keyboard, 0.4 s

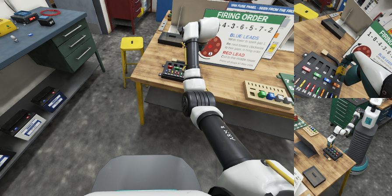R 261 404 599, 0 100 0, 31 0 95, 23, tips 15 28 124, 24 66 125, 6 67 125, -10 43 56, -22 42 51. Base. Camera 531, 0 81 59, 100 0 0

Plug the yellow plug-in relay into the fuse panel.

> a26 f19 w15 x15
